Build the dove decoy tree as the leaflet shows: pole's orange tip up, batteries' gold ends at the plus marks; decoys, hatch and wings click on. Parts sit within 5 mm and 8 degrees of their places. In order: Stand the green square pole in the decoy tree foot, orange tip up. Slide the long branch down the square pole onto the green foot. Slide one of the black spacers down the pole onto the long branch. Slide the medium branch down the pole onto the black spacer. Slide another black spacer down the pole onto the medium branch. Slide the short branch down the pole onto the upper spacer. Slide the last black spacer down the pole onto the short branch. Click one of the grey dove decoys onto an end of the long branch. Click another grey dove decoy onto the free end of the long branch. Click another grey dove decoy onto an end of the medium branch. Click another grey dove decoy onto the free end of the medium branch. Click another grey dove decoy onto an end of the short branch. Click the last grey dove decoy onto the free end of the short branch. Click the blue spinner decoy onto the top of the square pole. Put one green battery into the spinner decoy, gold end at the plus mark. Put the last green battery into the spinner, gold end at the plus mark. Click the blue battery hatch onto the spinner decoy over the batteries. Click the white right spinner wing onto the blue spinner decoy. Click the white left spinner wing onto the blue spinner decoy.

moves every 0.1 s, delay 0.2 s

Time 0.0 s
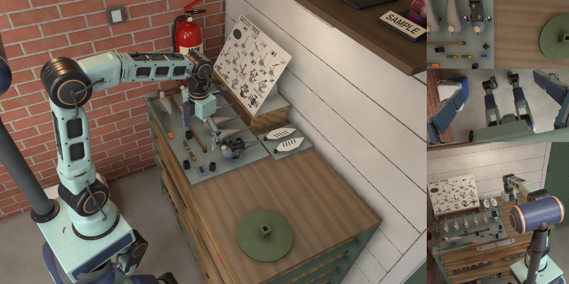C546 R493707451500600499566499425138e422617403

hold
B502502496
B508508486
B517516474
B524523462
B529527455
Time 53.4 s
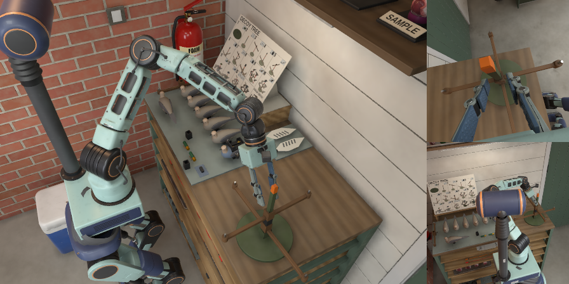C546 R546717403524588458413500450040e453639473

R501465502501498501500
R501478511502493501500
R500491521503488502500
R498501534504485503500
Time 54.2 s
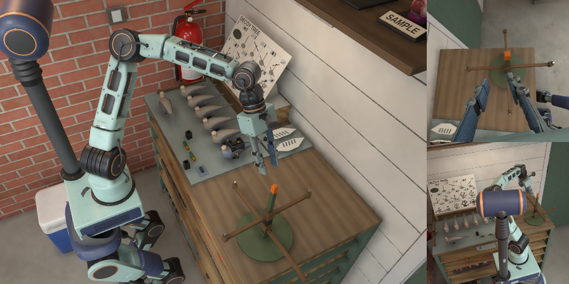C546 R545700420528591471429499429040e441630467

R482521545504482505500
R478523543503483505500
R474524541503483505500
R472525538503483506500e484493492
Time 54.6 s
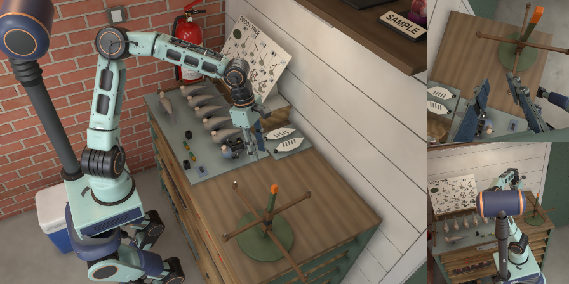C546 R538709440528595484451499413040e432626465

R470526534502483506500
R466527532502483506500
R464526528502484506500
R462527524501483506500
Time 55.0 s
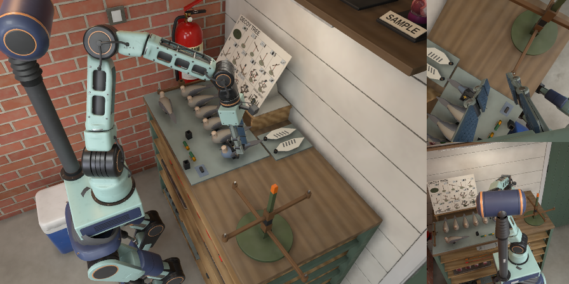C546 R525721457523597493476499403040e425623460

R460528523501483506500
R458527519501484506500
R457527515500484505500e492496489
R456528512499484505500
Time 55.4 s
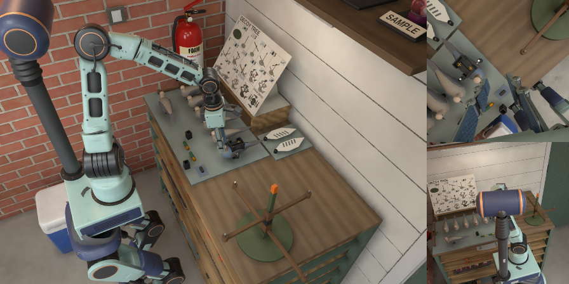C546 R508733467515599499501499400040e421621454

R457529509499484506500
R458529506499484506500
R460529504499484506500
R470524501499486505500
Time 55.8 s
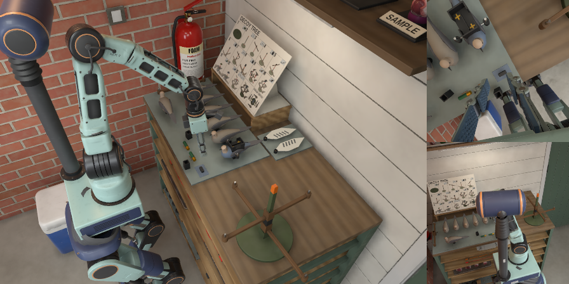C546 R489746472507600501526499403040e419620451

R483518499499490504500
R493509500500495502500
R498503500500498501500
hold
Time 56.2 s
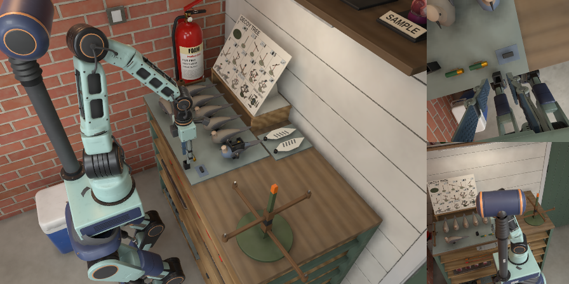C546 R478755473501600499543499410040e421620454

hold
R500511501
R499523501
R499525500
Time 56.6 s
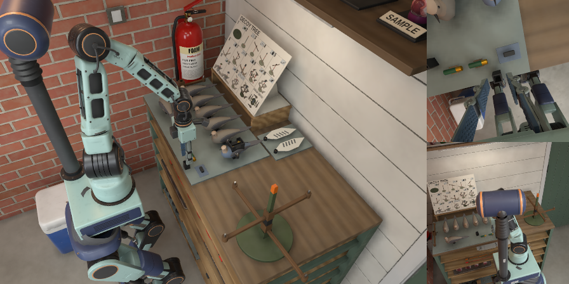C546 R477757473501600500544499410040e422621456

R499519499
R500511499
R500503500
hold
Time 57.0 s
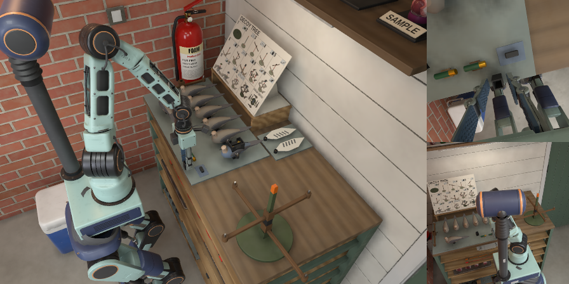C546 R477766473501600499544499410040e426625463

R500499500501500500460
hold
hold
hold
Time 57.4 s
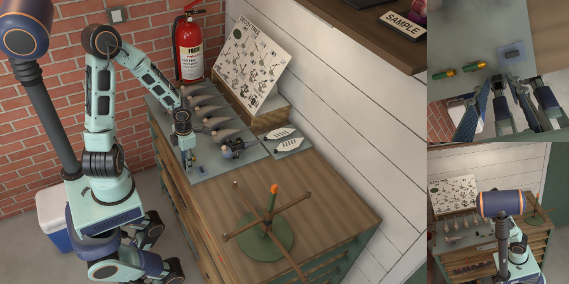C546 R477766473501600500544500410037e426624462

hold
hold
hold
hold
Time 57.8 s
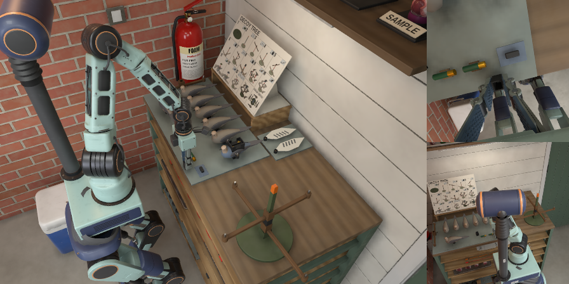C546 R477766473501600500544500410021e426624462

R504488499
R509476497e490493485
R519468492500499500500
R528466487499499500500
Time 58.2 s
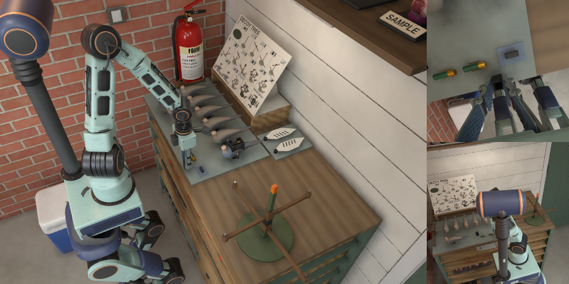C546 R478762473501600500544500410021e424623459

R533466484
R535466482499499500500
R535466480
R535467478
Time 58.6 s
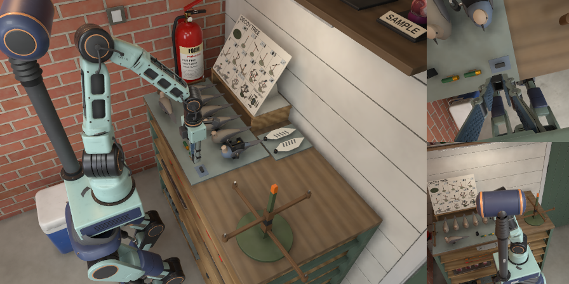C546 R490747467501600500545500411021e425620451

R534468476e509501499
R534468475500499500500
R532469475
R531470474
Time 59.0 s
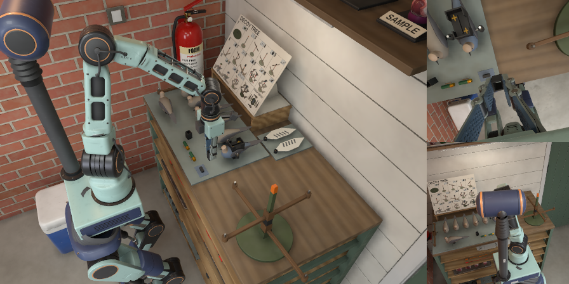C546 R506732457500600500546500411021e430620449

R530471473
R530471472499499500500
R529471471
R528471470
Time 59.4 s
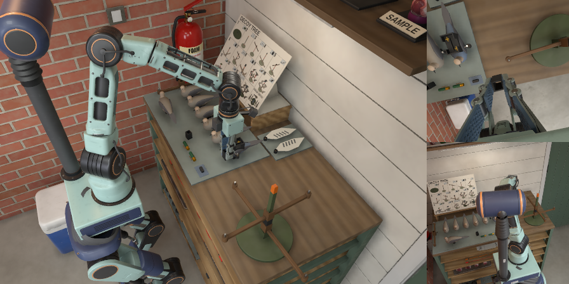C546 R519719445500600500546500411021e437621450

R526471468500499499500e523507502
R526472468
R526471466
R525472464
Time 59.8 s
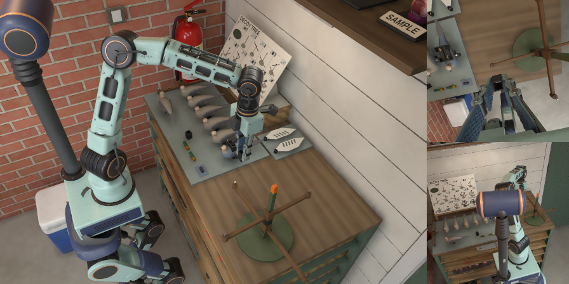C546 R531706431500600500548500412021e448625450

R522473463500499500500
R521474463
R520475461
R518478462
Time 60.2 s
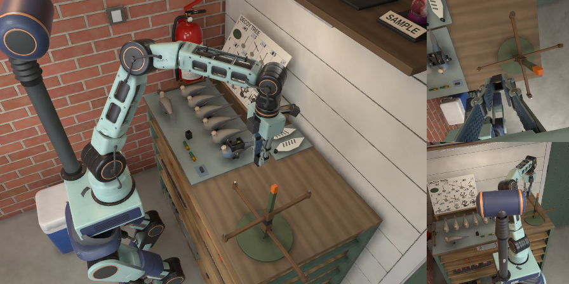C546 R542693415500600499548500412021e461629444

R514484467500499499500
R510491474
R505496486e510507494
Re504503501
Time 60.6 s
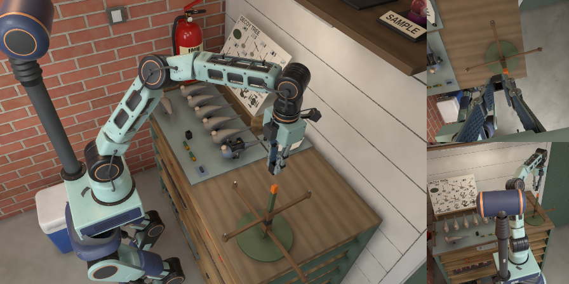C546 R549684400500600500549500413021e472634435

hold
hold
R500512500
R500522500
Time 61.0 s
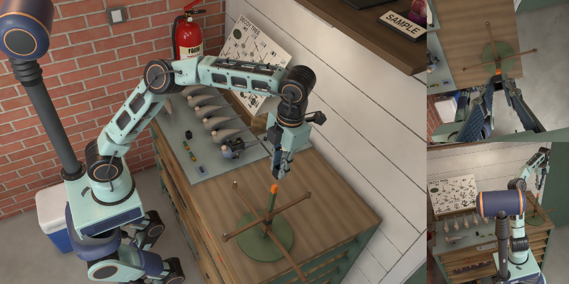C546 R549684398500600499549499413021e473635435

R500524501
R500521501
R500517500
R500516500
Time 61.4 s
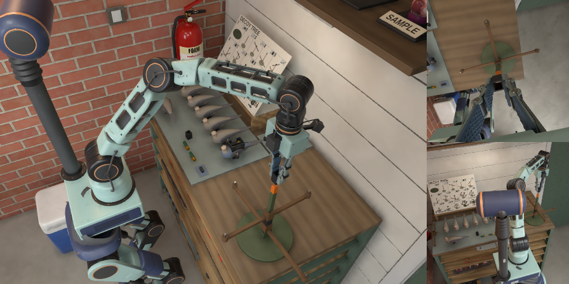C546 R549694398500600500549500413021e472635438

R500523500
R500532500
R500540500e504505509
R500544500e506507510
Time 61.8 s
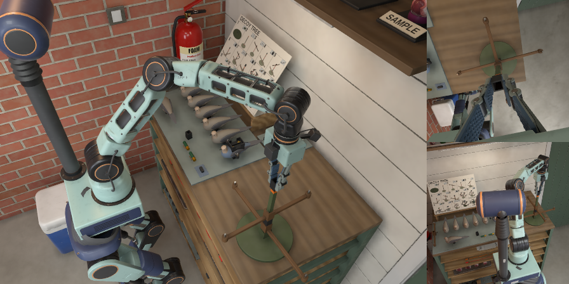C546 R549702398500600500549500413021e472635439

R500544500
R499539499
R499528500
R500519500
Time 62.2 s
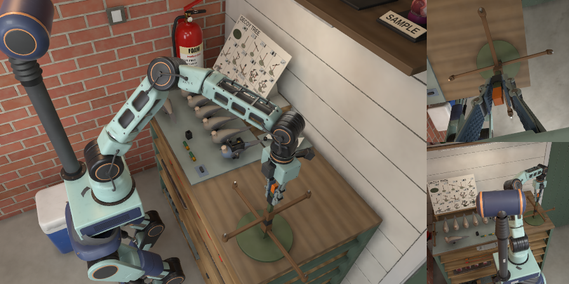C546 R549721398500600499549500413021e475638442

R500509500
hold
hold
hold
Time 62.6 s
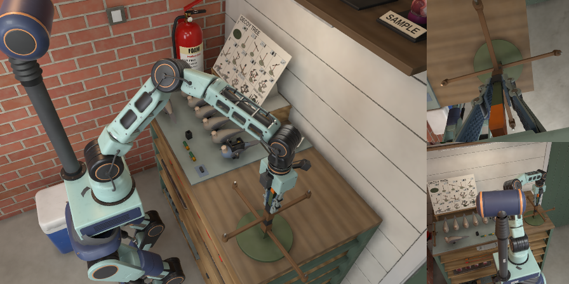C546 R549728398500600499549499413021e476639443

R500501500500500500515
hold
hold
hold
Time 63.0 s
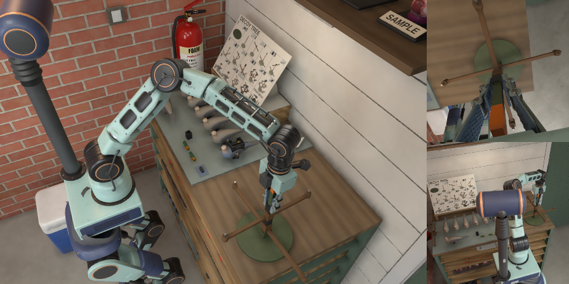C546 R549728398500600499549499413028e476639443

hold
hold
R500485499
R500470499
R499457499e493494497
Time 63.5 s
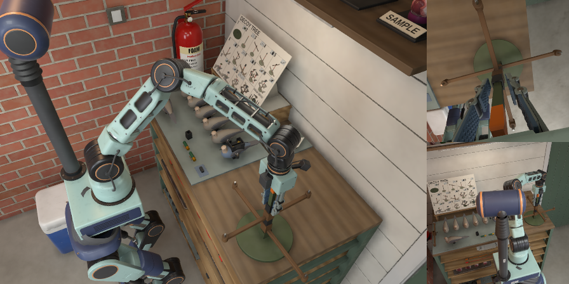C546 R549727398500600499549499413036e475638442

R500451500
R501449501
R500451500
R500459503500498500500
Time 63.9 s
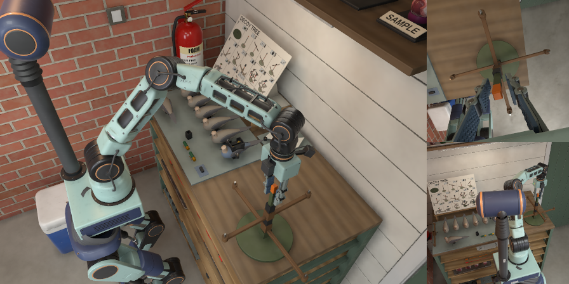C546 R549708397501600499549499413036e472635440

R499473507501496500509
R497485518502493499500
R495493530502490497500e481489511
R492500543502489497500e475487517
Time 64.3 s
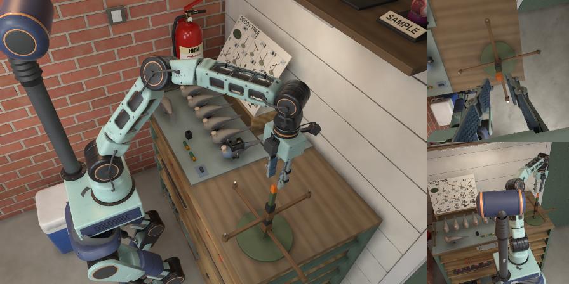C546 R549692400501600500553499415043e469633438

R490504550502489497500e471487515
R488506552502489498500e470487512
R487507552503489498500e472489508
R488508551503490498500e474490506
